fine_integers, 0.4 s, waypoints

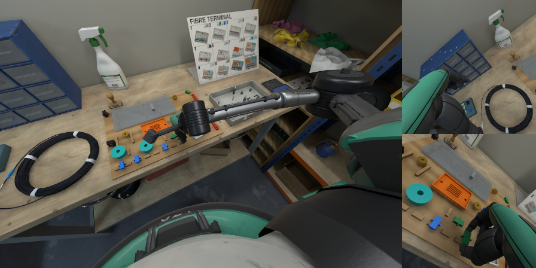R 377 -41 953, -1 1 -100, 99 17 -1, 9, tips 15 29 124, 16 64 125, 6 44 66, -9 40 58, -21 40 53. L 361 378 1301, 0 -1 -100, -99 -16 0, 96, tips 15 12 123, 21 -106 124, 4 -106 125, -13 -107 122, -28 -104 102. Base. Head -18 52. Camera 94 -23 1366, 54 -19 -82, -30 -95 2
37740,-4137,95268,-20173,-23908,43,948,1461,2944,12371,1574,6415,12489,625,4370,6602,-947,4021,5838,-2115,3988,5315,36102,37807,130142,23935,-20286,83,9600,1508,1200,12309,2108,-10567,12423,400,-10621,12530,-1252,-10690,12154,-2813,-10439,10221,0,0,0,-3074,9064

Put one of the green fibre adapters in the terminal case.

37873,-4491,96435,-20213,-23876,21,0,1615,4510,11903,1758,4962,12008,628,4468,6291,-1045,4160,5662,-2111,4072,5157,36101,37793,130148,23937,-20286,82,9600,1508,1199,12309,2107,-10565,12424,400,-10619,12530,-1252,-10690,12154,-2812,-10439,10221,24,1,-4,-3074,9062
